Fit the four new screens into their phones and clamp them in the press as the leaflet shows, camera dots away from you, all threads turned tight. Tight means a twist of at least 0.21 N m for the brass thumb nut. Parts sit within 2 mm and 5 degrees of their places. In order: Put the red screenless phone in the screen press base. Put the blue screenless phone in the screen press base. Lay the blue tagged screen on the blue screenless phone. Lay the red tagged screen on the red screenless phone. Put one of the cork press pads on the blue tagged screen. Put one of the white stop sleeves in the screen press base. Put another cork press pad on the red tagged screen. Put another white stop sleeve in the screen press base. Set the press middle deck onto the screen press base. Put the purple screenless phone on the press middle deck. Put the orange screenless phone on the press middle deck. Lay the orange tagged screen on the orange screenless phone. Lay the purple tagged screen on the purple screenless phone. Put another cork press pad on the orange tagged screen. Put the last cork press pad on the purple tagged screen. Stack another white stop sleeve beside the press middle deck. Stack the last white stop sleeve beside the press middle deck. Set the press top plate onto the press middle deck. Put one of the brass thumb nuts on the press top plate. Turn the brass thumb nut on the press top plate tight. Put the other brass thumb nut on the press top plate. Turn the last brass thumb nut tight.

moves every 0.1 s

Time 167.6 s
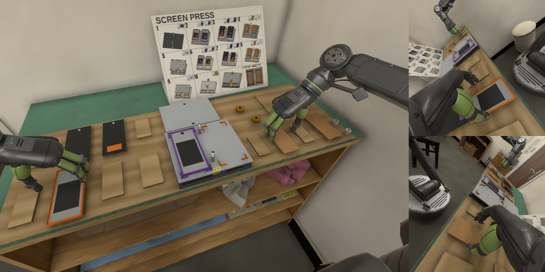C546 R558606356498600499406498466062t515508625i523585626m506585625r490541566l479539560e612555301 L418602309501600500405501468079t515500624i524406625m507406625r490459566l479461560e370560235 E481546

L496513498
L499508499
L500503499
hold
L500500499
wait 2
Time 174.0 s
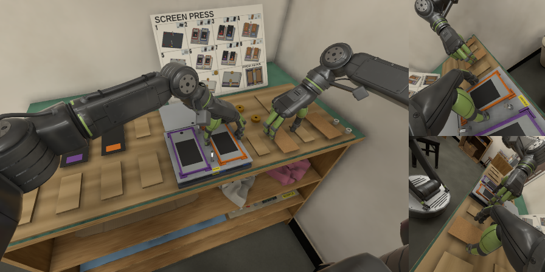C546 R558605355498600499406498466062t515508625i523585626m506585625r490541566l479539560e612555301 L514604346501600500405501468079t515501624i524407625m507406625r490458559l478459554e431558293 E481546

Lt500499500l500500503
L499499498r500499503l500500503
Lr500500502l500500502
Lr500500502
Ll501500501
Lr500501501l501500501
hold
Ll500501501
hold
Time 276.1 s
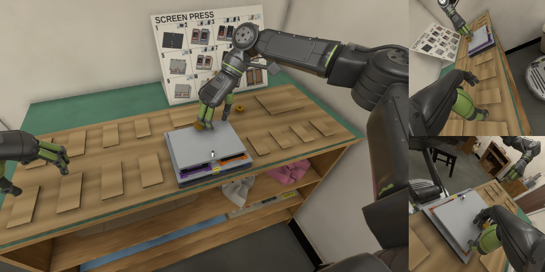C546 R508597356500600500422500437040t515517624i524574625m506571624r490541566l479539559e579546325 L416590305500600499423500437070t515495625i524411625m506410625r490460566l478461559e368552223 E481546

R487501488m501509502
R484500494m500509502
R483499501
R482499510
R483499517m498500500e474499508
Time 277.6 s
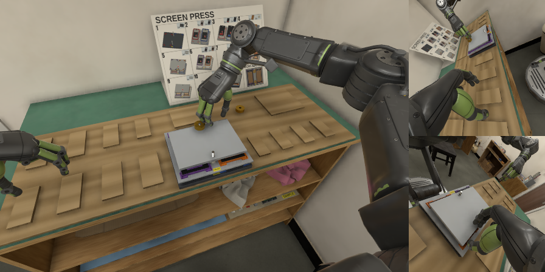C546 R509597360499600500422500437039t515517624i523571624m505571624r490541566l479539559e576547326 L416591304500600499423500437070t515495625i524411625m506410625r490460566l478461559e368552223 E481546

R499501477i501505501m502506502e511497496
R491502483m502508502e502498499
R486502490m501509502
R484500496m500509502
R482499505m499506501
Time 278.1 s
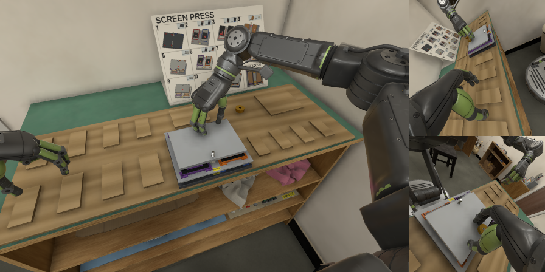C546 R504597355500600499423500436046t515517624i524576625m508580626r490541566l479539559e577546326 L416591305500600499423500437070t515495625i524411625m506410625r490460566l478461559e368552223 E481546

R483499511m499503501
R490499509m498498500
Rm499496500
Ri499499500m500496499
Rm500495499
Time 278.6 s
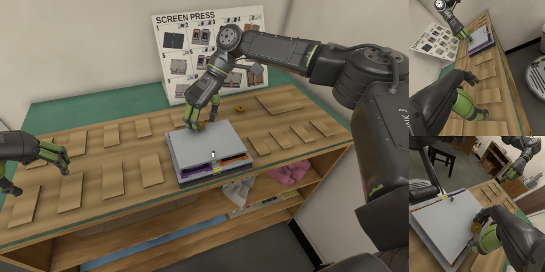C546 R500597357500600500423500436047t515517624i524578626m506580626r490541566l479539559e572547328 L416591305500600499423500437070t515495625i524411625m506410625r490460566l478461559e368552223 E481546

R500499500i499498500m500495499
R499499502i499497500m500495499
R499499504m500494499
R498499505i498497499
R498499506i498496499m500495499
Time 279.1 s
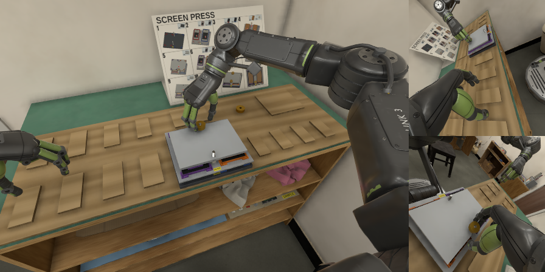C546 R498597359500600499423500436045t515517624i524579625m506576625r490541566l479539559e570547328 L416591305500600499423500437070t515495625i524411625m506410625r490460566l478461559e368552223 E481546

R499499506i499495499
R499499506m500498499
R499499506i499492499m500501500
R500499506m500503500
R501499506i499491499m500503501
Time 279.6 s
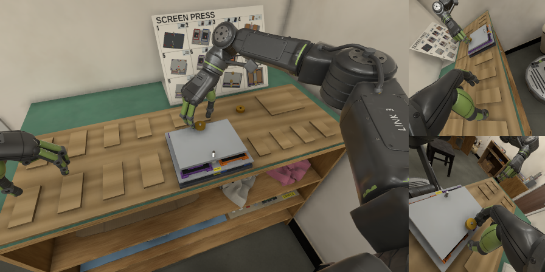C546 R497597361500600499423500436045t515517624i523580625m506575625r490541566l479539559e567548329 L416591305500600499423500437070t515495625i524411625m506410625r490460566l478461559e368552223 E481546

R502499506i499490499
R504499506
R505499505i500491499
R506499505i500491499
R507499504i501492499
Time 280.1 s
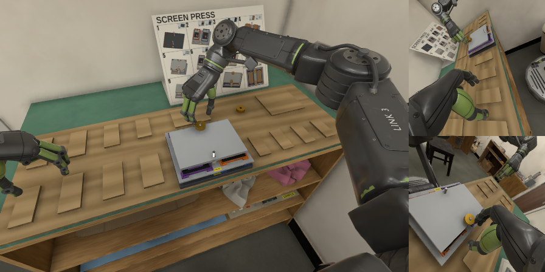C546 R498597365500600500422500437043t515517624i522575625m506577625r490541566l479539559e565548329 L417591305500600499423500437070t515495625i524411625m506410625r490460566l478461559e368552223 E481546

R508499503
R508499502e499496500
R508500501i501497500e500497500
R508499500i502499501
R508500500i502502501
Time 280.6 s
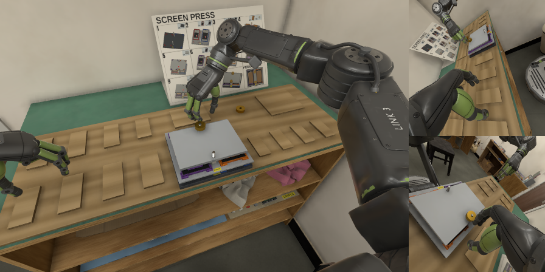C546 R501597366500600500422500437041t515517624i523570625m506577625r490541566l479539559e566547329 L416591305500600499423500437070t515495625i524411625m506410625r490460566l478461559e368552223 E481546

R508500500i502504501
R508500499i502505500
R508500497i501505500
R508500496i501505500
R507500495
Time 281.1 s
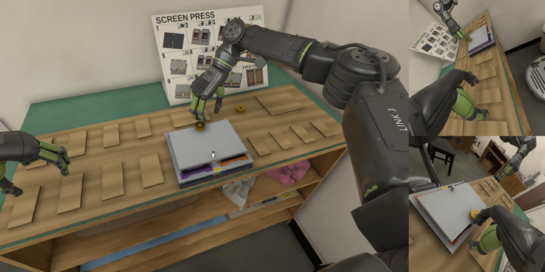C546 R504597366500600500422500437042t515517624i524573625m506577625r490541566l479539559e568547328 L416591304500600499423500437070t515495625i524411625m506410625r490460566l478461559e368552223 E481546

R506500495i501505501
R506500495i501506501
R506500495
R505500494i501506500
R504499493
